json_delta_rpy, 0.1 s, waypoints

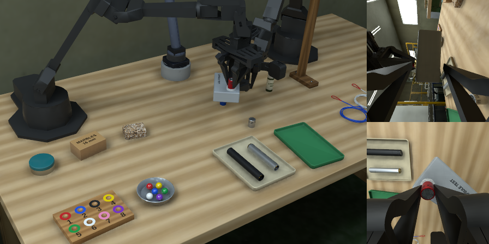R 361 -52 942, 0 1 -100, -100 -9 0, 19. L 306 -1 906, 49 -87 -4, -1 3 -100, 52. Camera 1269 -829 1597, -69 47 -55, 54 84 4

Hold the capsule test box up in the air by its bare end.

{"right": {"position": {"x": -0.1, "y": -0.2, "z": -0.2}, "rotation": {"roll": 0.0, "pitch": 0.0, "yaw": 0.4}, "grip": 0.22}, "left": {"position": {"x": -0.2, "y": 0.3, "z": -0.4}, "rotation": {"roll": -0.2, "pitch": 0.2, "yaw": 0.1}, "grip": 0.50}}
